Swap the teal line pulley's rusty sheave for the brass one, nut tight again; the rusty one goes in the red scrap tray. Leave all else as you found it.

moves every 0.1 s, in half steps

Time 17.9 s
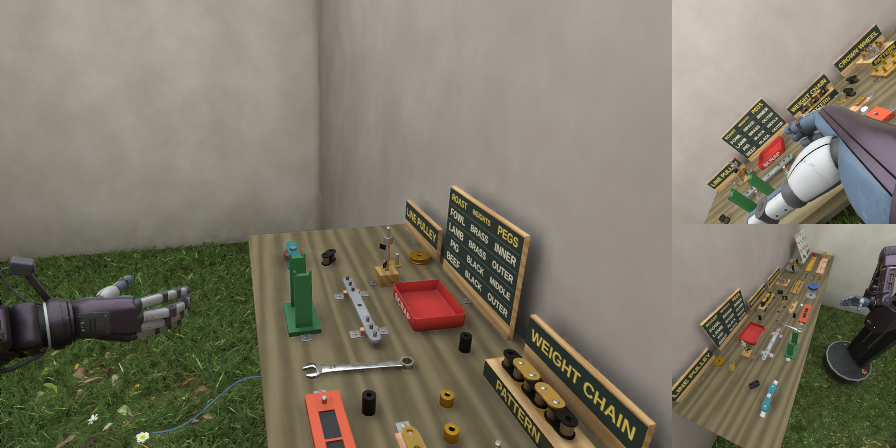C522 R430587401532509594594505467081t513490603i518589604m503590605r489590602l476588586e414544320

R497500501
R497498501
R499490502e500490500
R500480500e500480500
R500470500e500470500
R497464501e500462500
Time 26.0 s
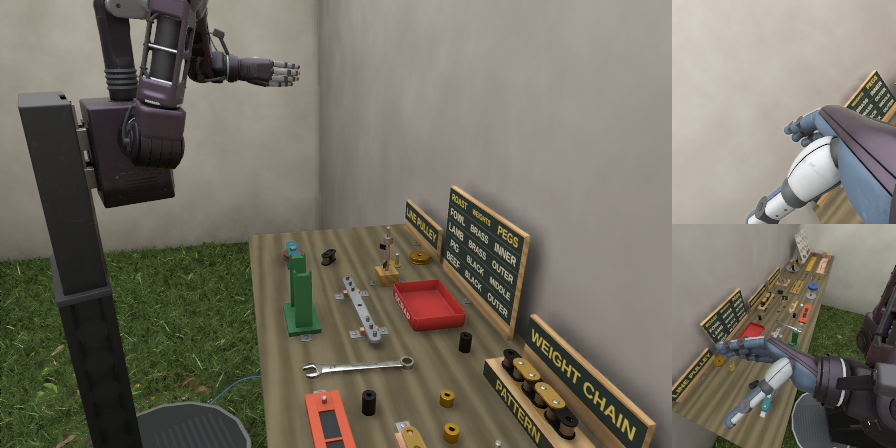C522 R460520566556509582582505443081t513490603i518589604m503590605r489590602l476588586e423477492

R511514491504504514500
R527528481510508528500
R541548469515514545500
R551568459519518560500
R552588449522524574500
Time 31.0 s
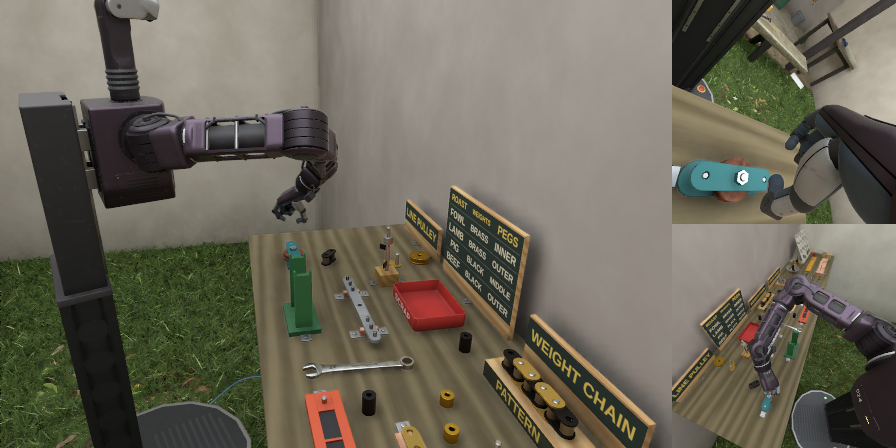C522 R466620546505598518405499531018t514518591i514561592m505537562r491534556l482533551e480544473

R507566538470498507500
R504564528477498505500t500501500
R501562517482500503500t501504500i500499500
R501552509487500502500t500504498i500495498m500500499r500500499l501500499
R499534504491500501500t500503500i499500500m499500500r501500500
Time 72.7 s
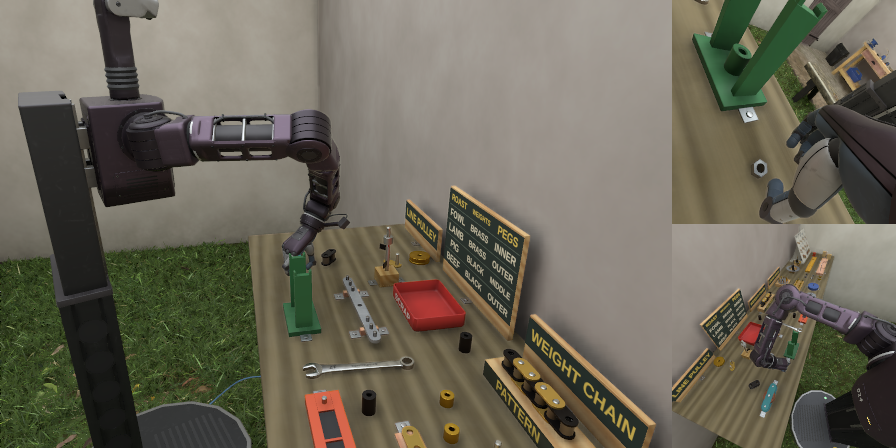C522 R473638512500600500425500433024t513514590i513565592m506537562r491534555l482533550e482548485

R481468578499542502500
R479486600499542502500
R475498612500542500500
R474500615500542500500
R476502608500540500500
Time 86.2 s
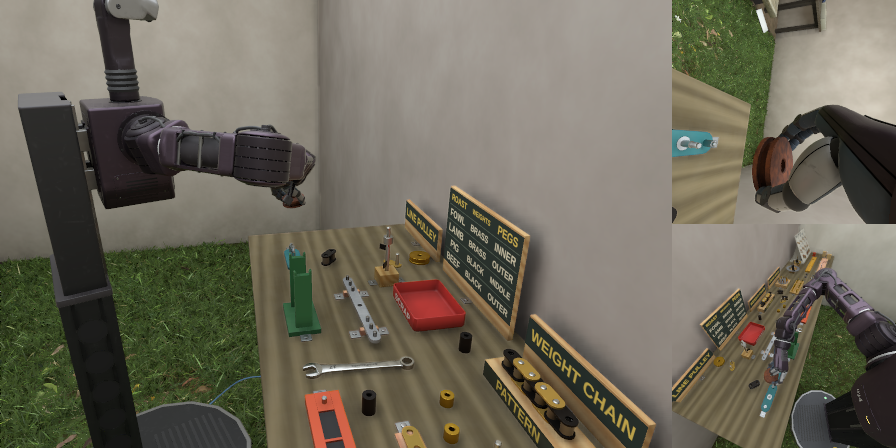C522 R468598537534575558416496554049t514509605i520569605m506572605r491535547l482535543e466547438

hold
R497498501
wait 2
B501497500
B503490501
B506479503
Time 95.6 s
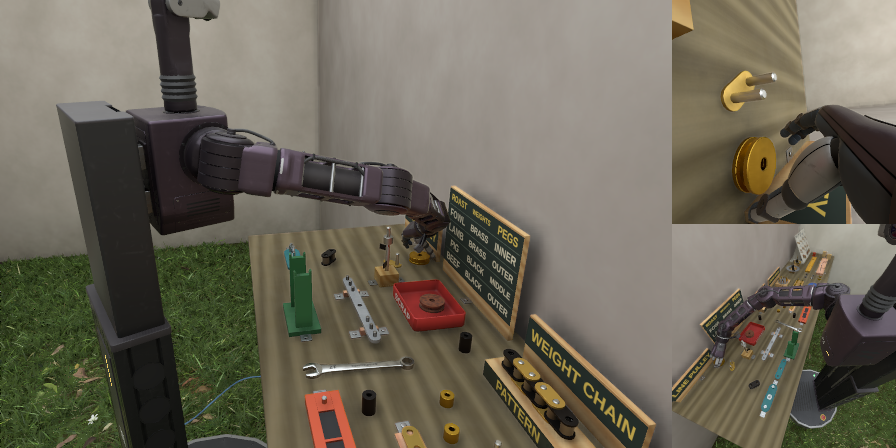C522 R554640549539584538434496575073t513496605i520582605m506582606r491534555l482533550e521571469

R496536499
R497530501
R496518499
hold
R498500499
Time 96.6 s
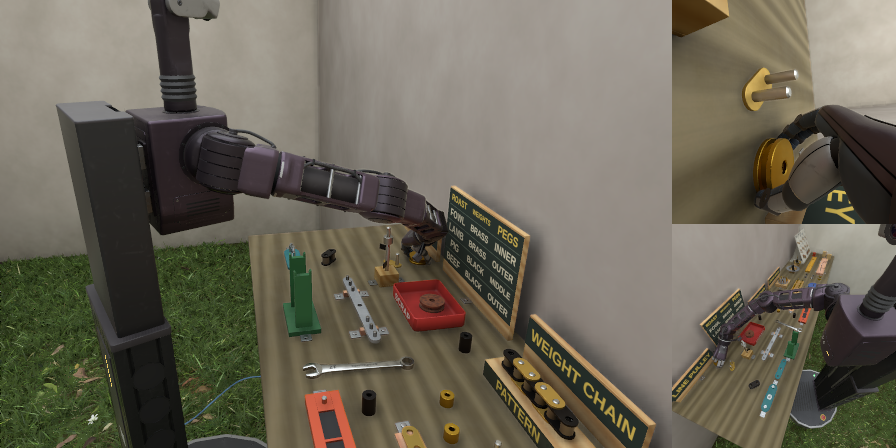C522 R554645549539584539434496575053t513506605i520571605m506572606r491534555l482533550e519576471

Rt500502500i500499500m500498499
Rt500510500i500497500m499495499r500500498l500500498
Rt501517498i500493500m499490498
R497498501t501519497i499492499r500500498l501500498
R497488501t501519497i499490499m500488498r500500498l501501498
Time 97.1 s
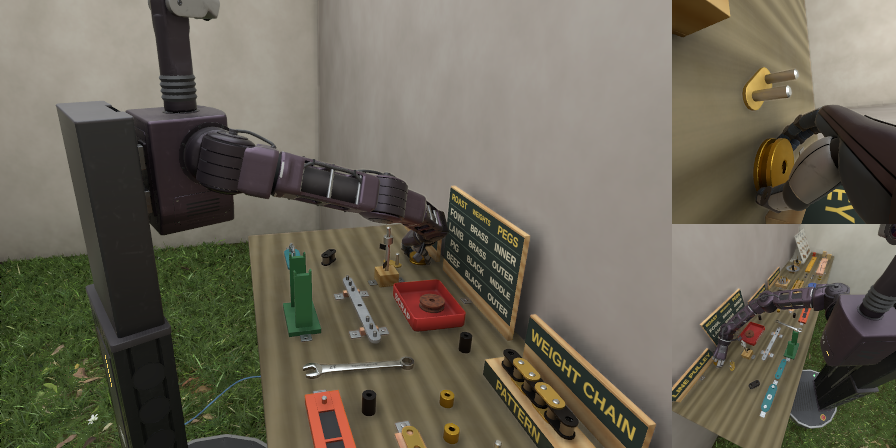C522 R554645549539584538434496575050t513509605i519570605m505572605r492534553l482533548e519576471

R497474501i500490499r500500498
R497452503r500500498l500500498
R494432505r500500498l500500498
R492418506
R492412506r500500498l500500498
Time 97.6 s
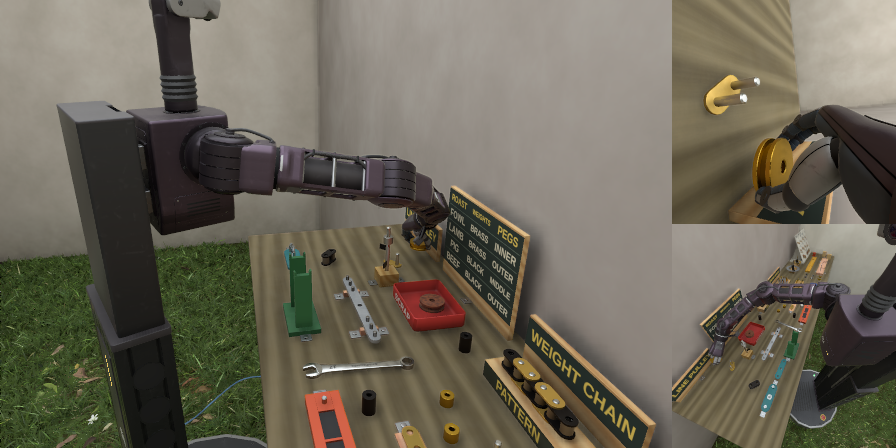C522 R554632550539584538434496575049t514509604i520569605m506572606r492534550l482534545e522567467

R490410505
R484414503498498499500t499519498r500501498l500501498
R463424503495494503500
R442436503494488505500
R420454502491482508500
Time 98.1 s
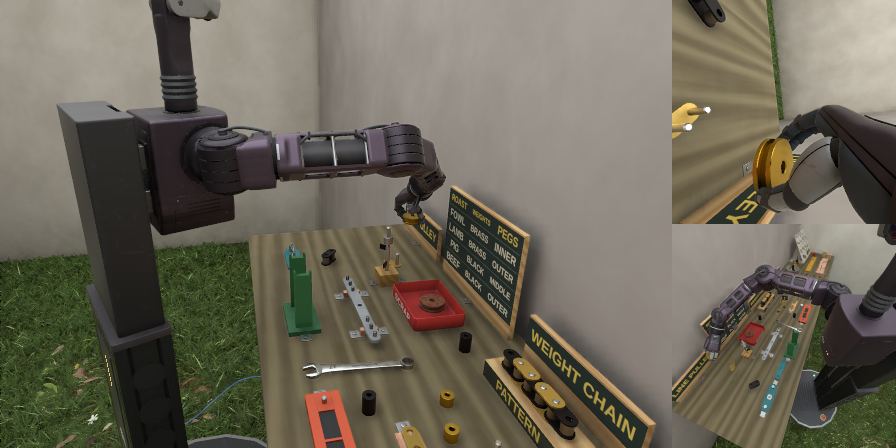C522 R546615551535585538430497572049t513509605i520569605m506572606r492535548l482535543e524550464

R410468501491480510500r500501499e496450505
R422482500491482508500
R446490499494488506500
R473494500497494503500
hold
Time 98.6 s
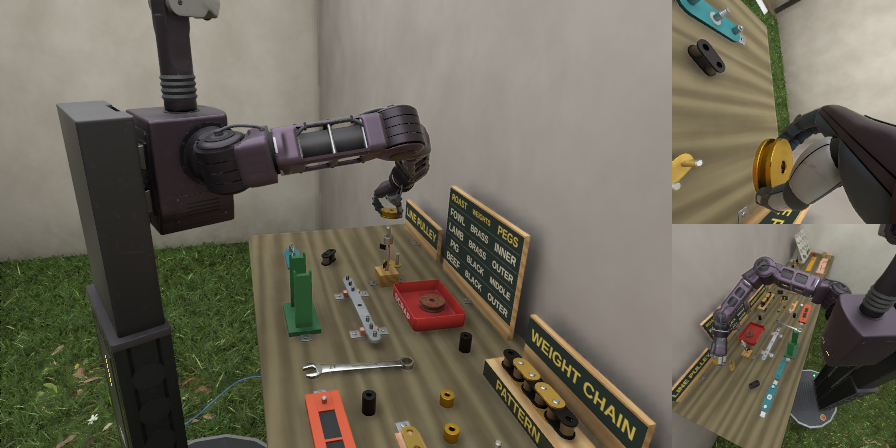C522 R533612550527589536423497564049t513509605i520569605m506572606r492536547l482535543e523542465

hold
hold
B499503500
B496512498
B493525496
B489538494
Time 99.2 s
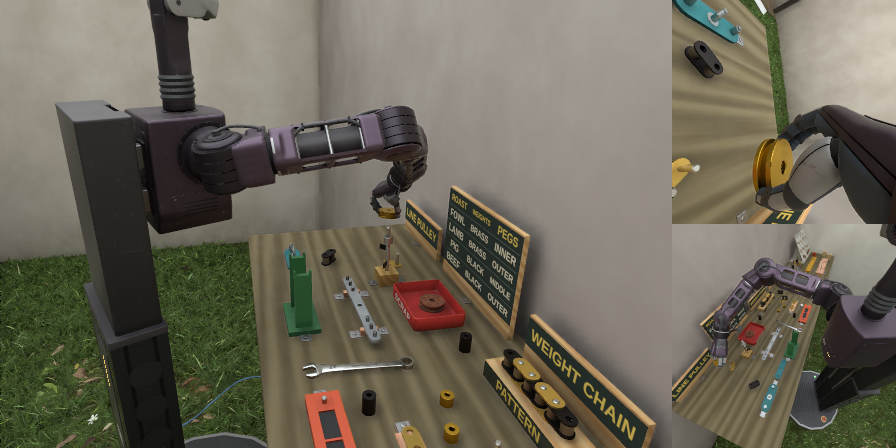C522 R530612552527589537424496565049t513509605i520569605m506572606r492536547l482535543e519542468

B486549493
B483557491
B482561490
B482562490
B483560491
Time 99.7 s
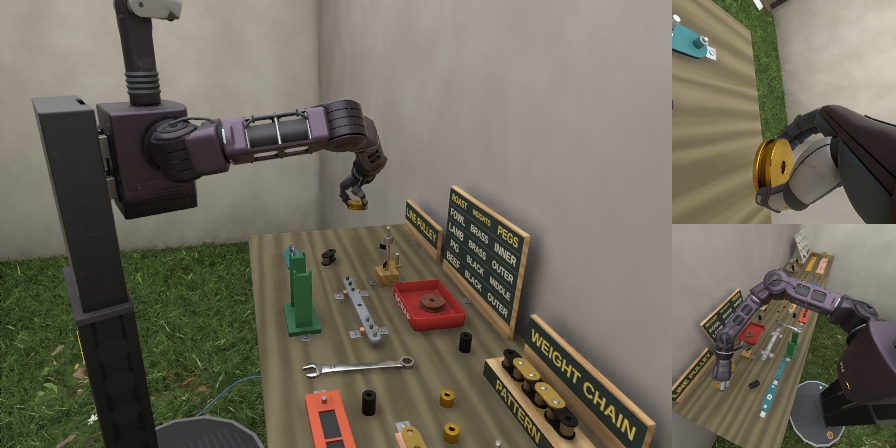C522 R508612568528589535426497567049t513509605i520569605m506572606r492536547l482535543e496542483

R498498499 B484555492
B486546493
B489536494
B493523496
B497510499
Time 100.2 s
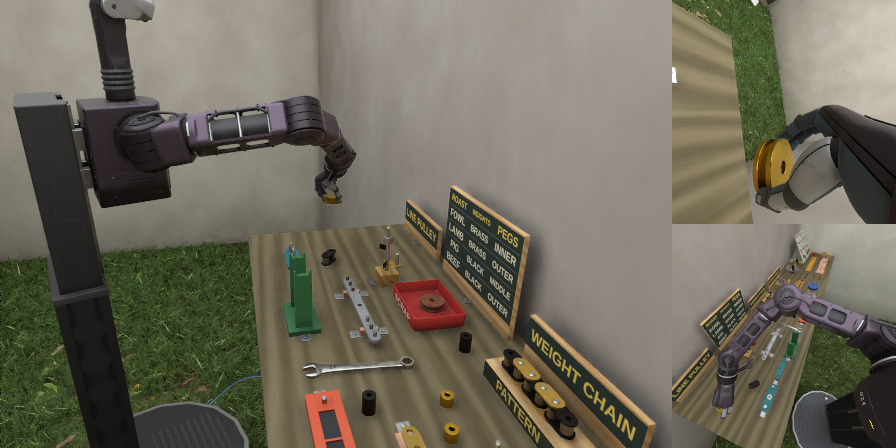C522 R491612580529589534427497569049t513509605i520569605m506572606r492536547l482535543e478542495

hold
hold
hold
hold
hold
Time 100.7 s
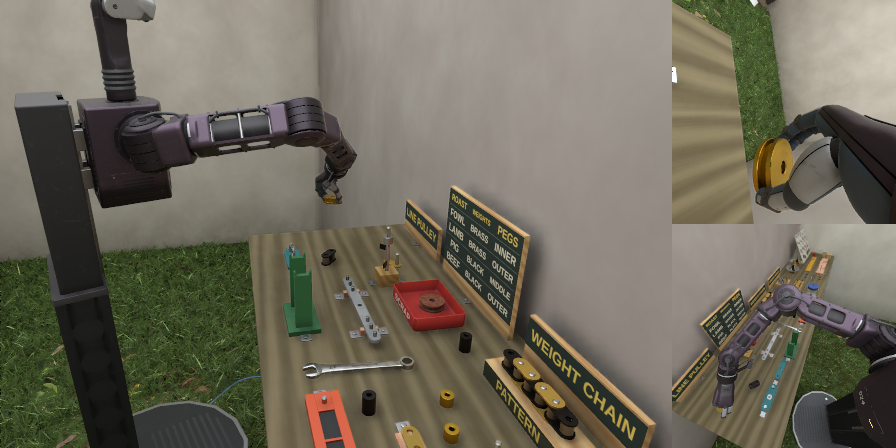C522 R492612580529589535427497569049t513509605i520569605m506572606r492536547l482535543e478542495

hold
hold
hold
R488502490501496498500
R478510478503492499500
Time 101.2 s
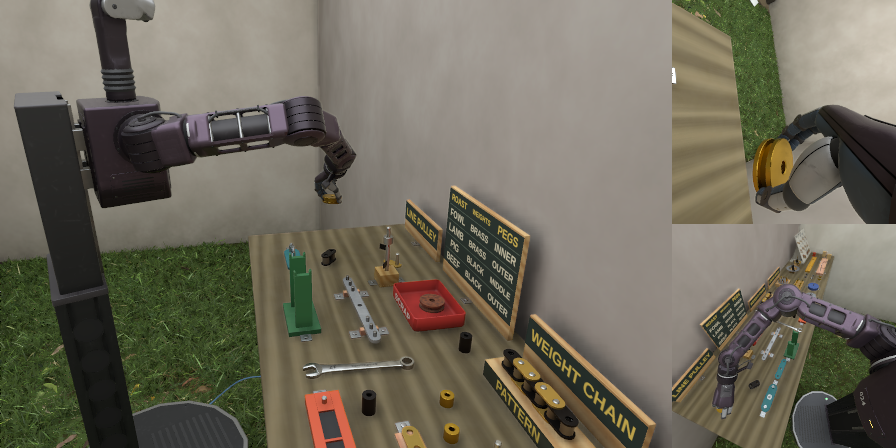C522 R491612580529589535427497568049t513509605i520569605m506572606r492536547l482535543e478542495

R463520459503486499500
R453530443505482497500
R442536431506476495500
R436542423506470495500
R434544422507468498500
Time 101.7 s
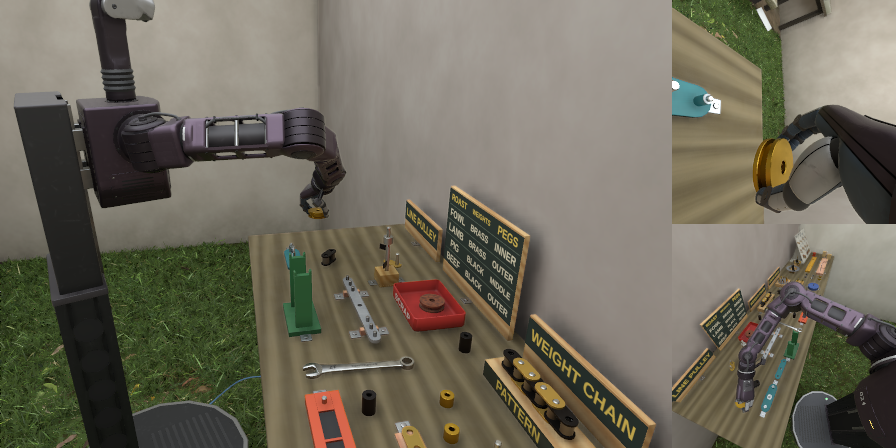C522 R480620566525587543416497555049t513509605i520569605m506572606r492536547l482535543e478547482

R434544422507468498500
R441540429505474497500
R447534437503478497500
R458526453503484499500
R470518468503488499500
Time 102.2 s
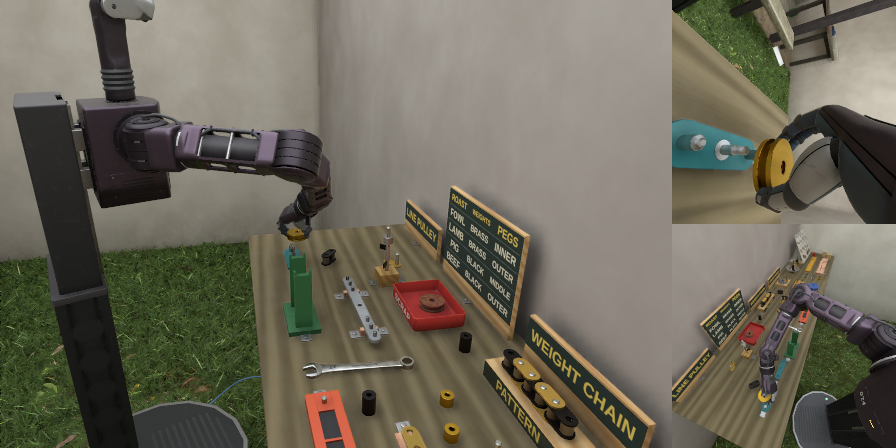C522 R467629550517584551407496536049t513509605i520569605m506572606r492536547l482535543e477554468

R486508485
hold
hold
R497496501
hold
R496502499499500502500
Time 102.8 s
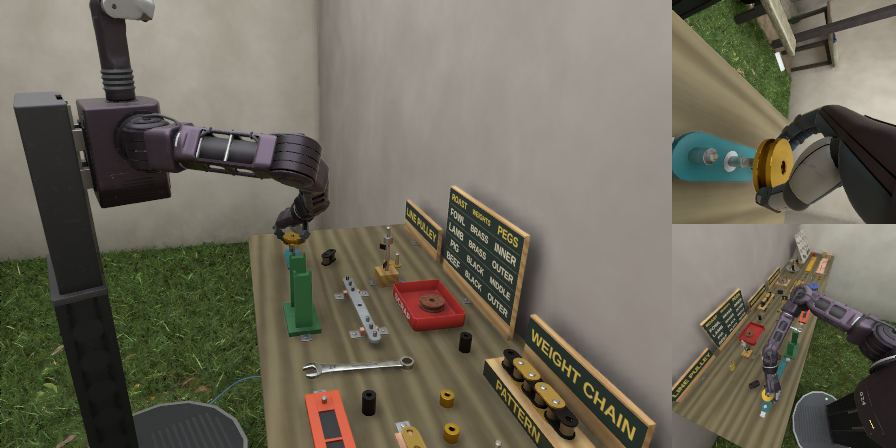C522 R466631548516584552406497534049t513509605i520569605m506572606r492536547l482535543e476555466

R497512495499500504500
R497518495
R497518497
R496518499
R496520499
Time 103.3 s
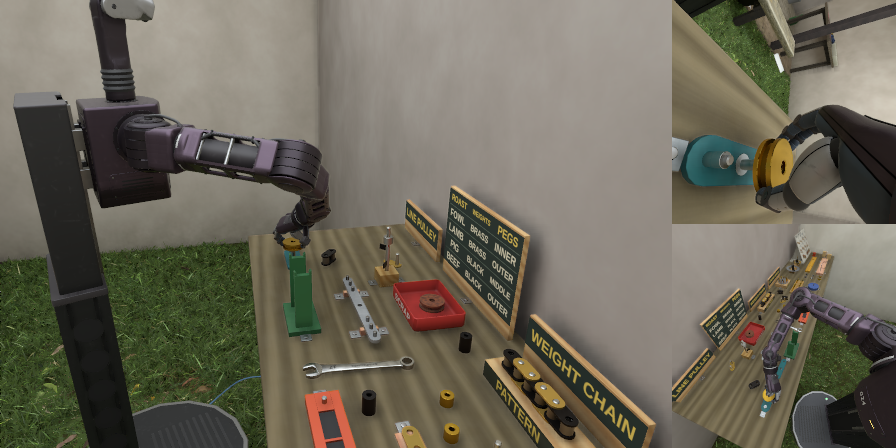C522 R466635547514584552406495534049t513509605i520569605m506572606r492536547l482535543e476559466

R496524499
R497526501
R497526501
R498524499500500500500
R498518499
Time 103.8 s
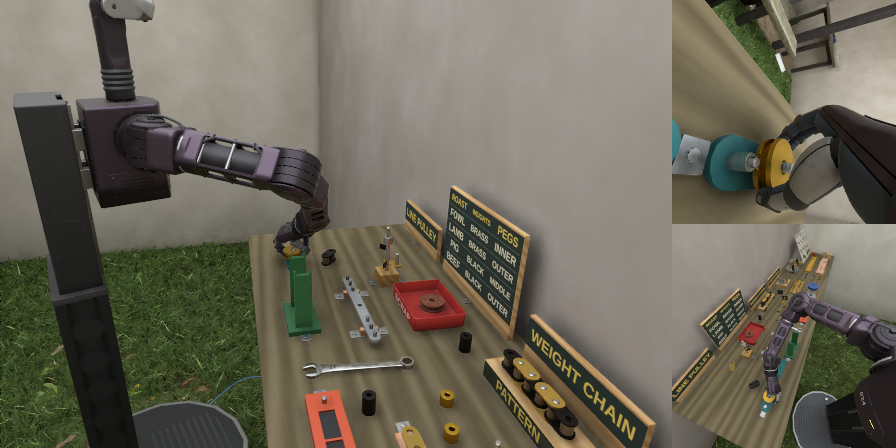C522 R465641547514584552406495534049t513509605i520569605m506572606r492536547l482535543e476563468

hold
hold
Rt501519497i498492499l500501500
hold
R498498499t501514499i499494500m500491499
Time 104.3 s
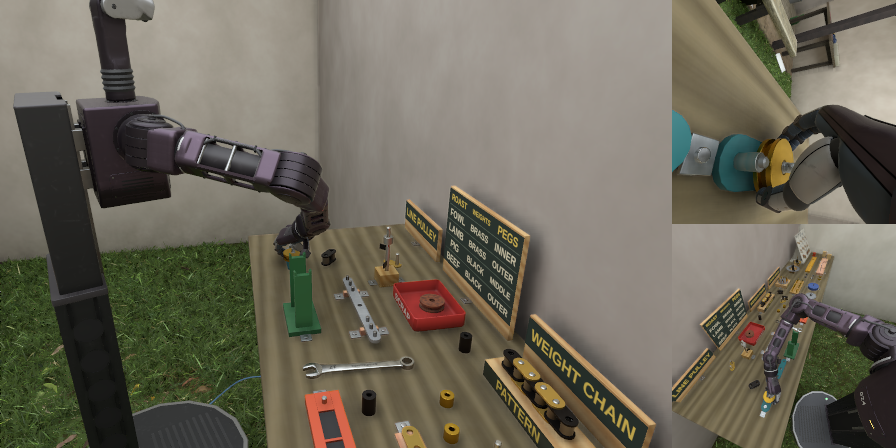C522 R465643547514584552406495534049t513509605i519569605m505572606r492536547l482535543e476564468

Rt500505500i500498500m500497500l500499500
Rt499499500i501501500m500501500
Rt499497500i501503500m500503500
Rt499495500i501505500m500505500
Rt499491500i500509500m500508499r500500501l500500502
Rt500493500m500505500r500498505l501499503
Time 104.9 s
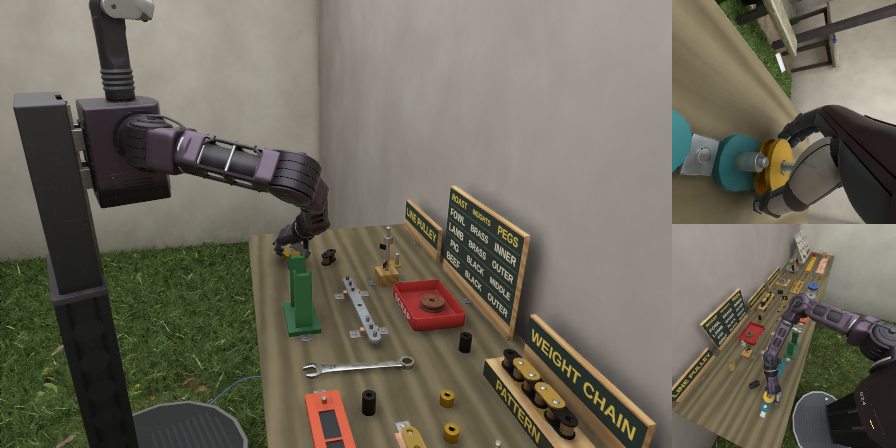C522 R465643547514584552406495534064t512501605i520577605m505579606r492536548l481534544e476564468

R497500501t500496500i499504500m500501500r500499504l501499505
R497498501t500494500i500507500m500505500
R497490501t500492499i500507500m500508500r500500502
R497478501
R497464501i500504499r500500502l500500501
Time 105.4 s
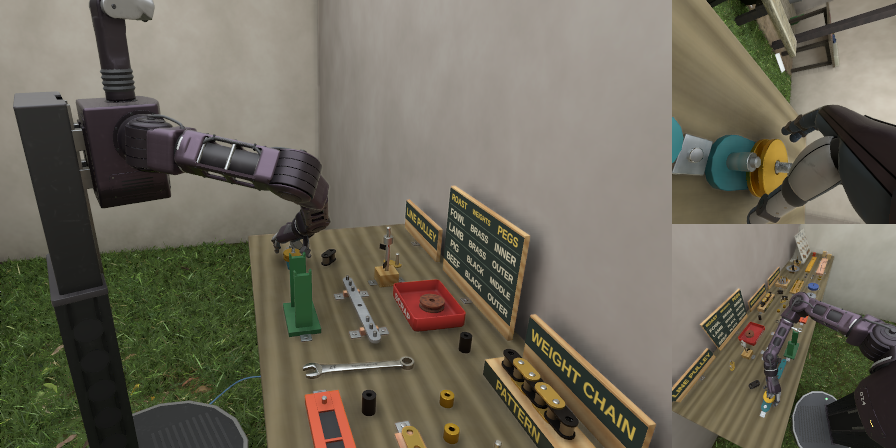C522 R465640547514584552406495534081t512492604i520586605m506587606r492534553l482533548e476563468

R497456501r500500502l500500501
R497458501l500500501
R497470501r500500502l500500501
R497484501
hold
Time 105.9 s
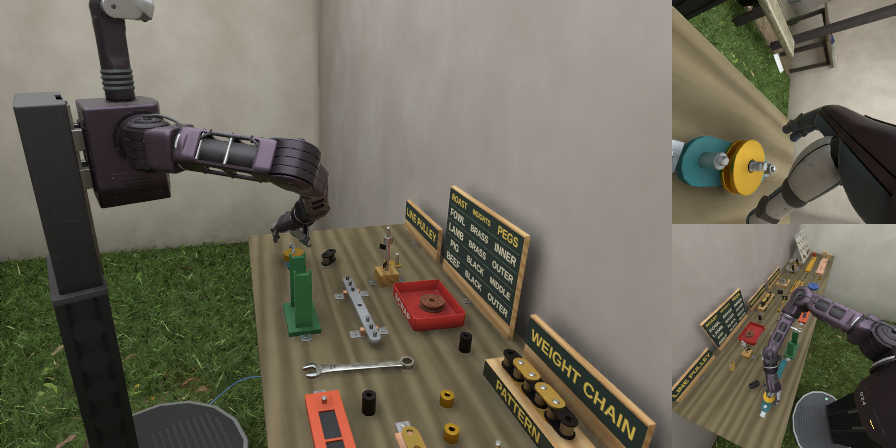C522 R465633547514584552406495534081t512491604i520588604m506588606r492534555l482533550e476558466

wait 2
Ri498500500m499495500
Rt500499500i496500500m498474495
Ri494501500m499455477
Rt500499500i494501500m500457462
Ri498500500m500474466
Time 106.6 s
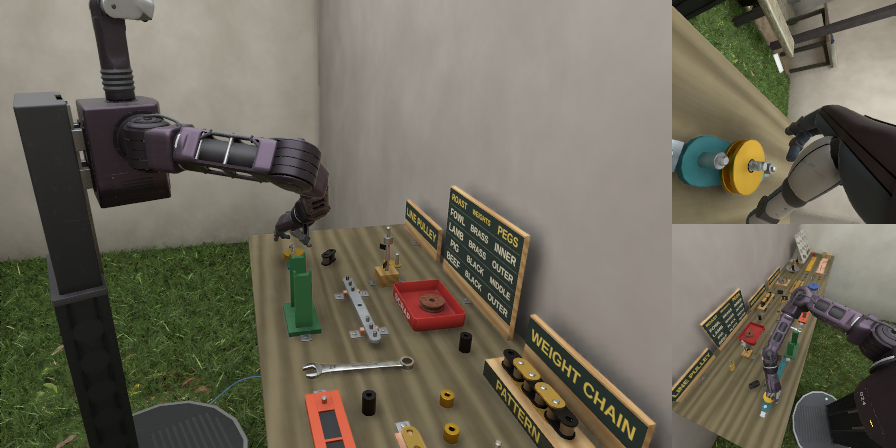C522 R465633547514584552406495534064t512490604i516588604m505546586r492534555l482533550e476558466

Rt500499500i498501500m500491478
Ri498501500m501498493
Rm500499495
R498498499t500506501i499495501
R501498490496496501500t501510499i500489497
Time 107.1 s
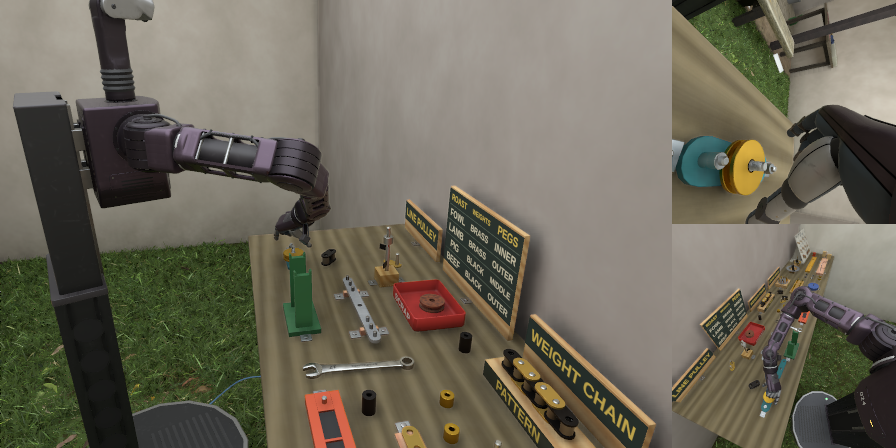C522 R465633547514584552406495534059t512491604i513588604m505537563r492534555l482533550e476557466

R504498480492492499500t500513494i500484490
R508498467487488500500t500513488i500486487
R510498457484484499500t500511488i500490490
R509498451481482500500t500504493i500497495
R509498451479482500500t500504496i500498498
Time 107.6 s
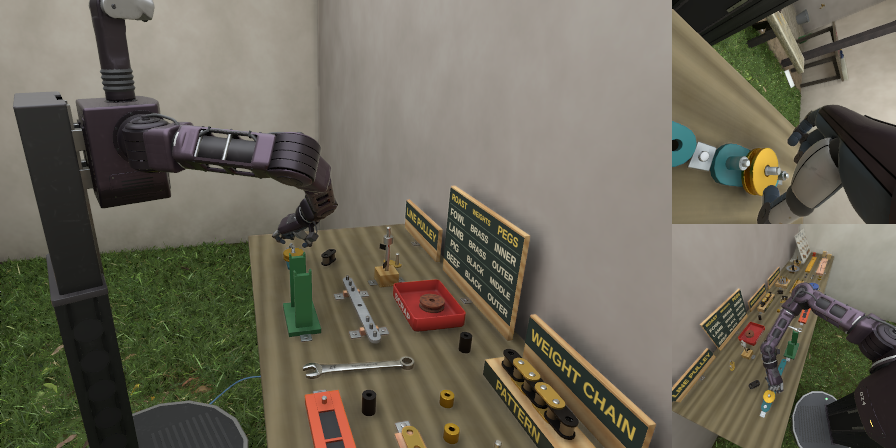C522 R467633539509589544403498524031t513509592i513568592m505536562r492534555l482533550e476554465

R511500453479482500500t500501499
R511498451479480500500t500505499i501495499m500500499r500500499l501500499
R511498451479480500500t500501499i500498500m501500500r500499500l501500500
R511498451479482500500t500501500i500500501
R509500451479482500500r500500501
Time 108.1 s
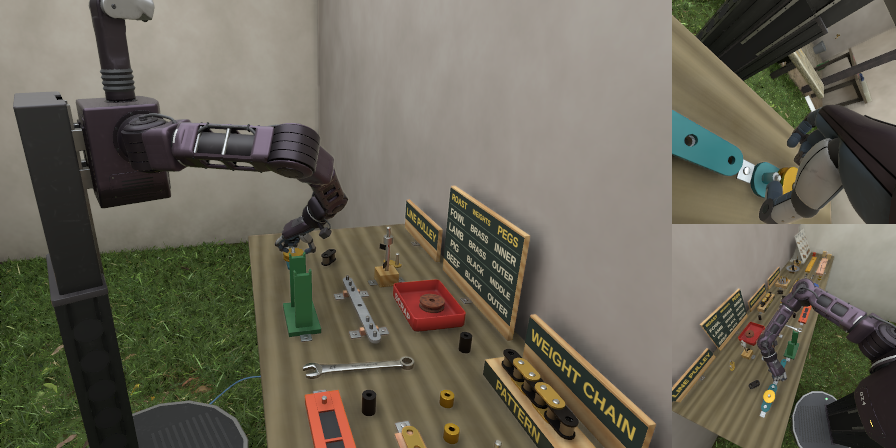C522 R470633526503596529400501509026t513512591i513565591m505536562r492534555l483533549e476550465

R509500452480482498500e495526475
R509500452479482500500
R511500453479482500500
R508500463482482498500
R505506470484484499500
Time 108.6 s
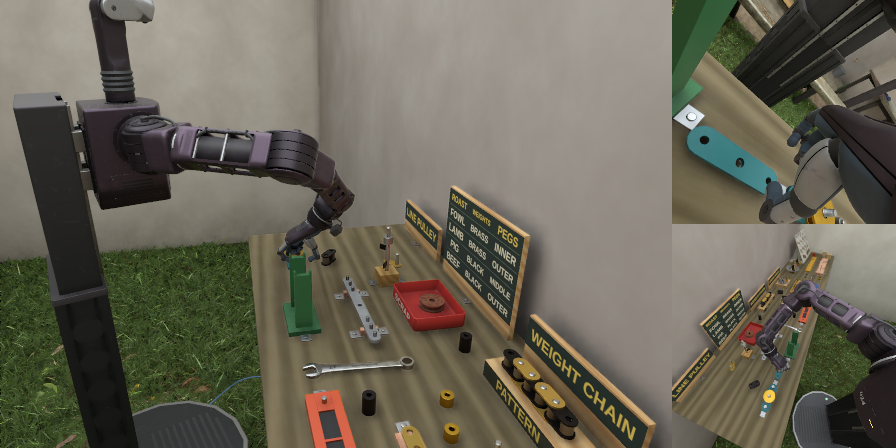C522 R473633514501599514400501493027t513512591i513566592m506536562r492534556l483533550e475553463

R503512478485486500500
R504516482487490500500
R501522490490490499500
R499526496490492499500
R497526501490492499500
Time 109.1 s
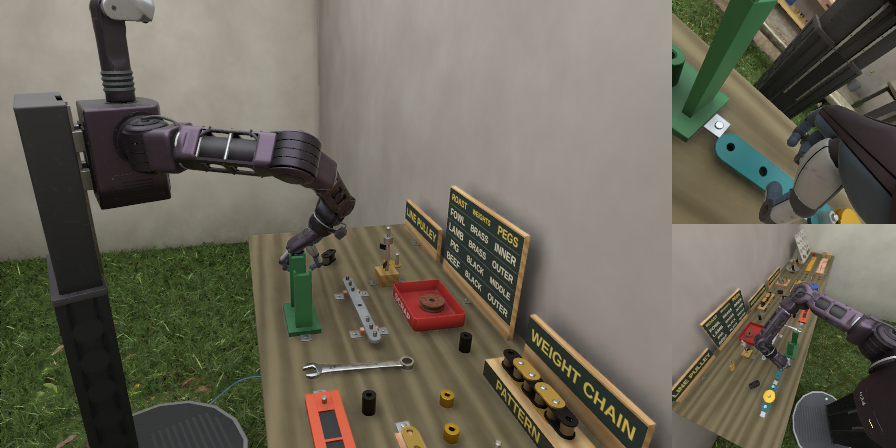C522 R474638510500600504401501484027t513512591i513566592m506536562r492534556l483533550e477554467

R497524501492494499500
R497514501496496501500
hold
hold
R495510503
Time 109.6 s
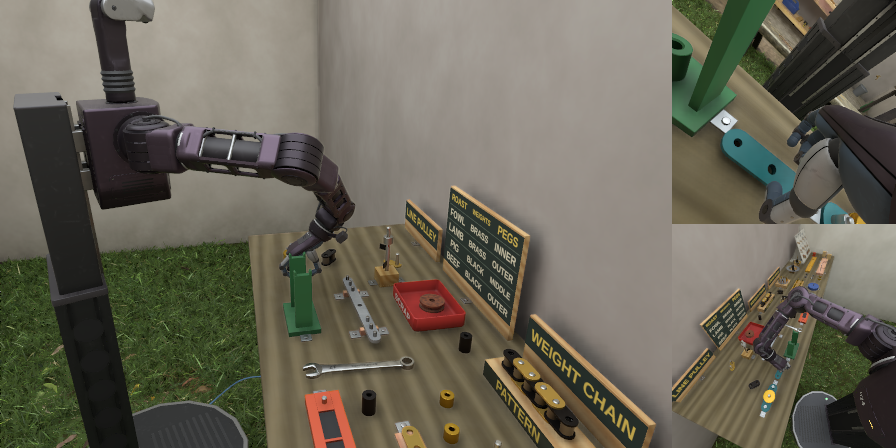C522 R474641510499600500402499481027t513512591i513566592m506536562r492534556l483533550e477556470

R494520505
R494526505
R497524503
R496522501
R497518501
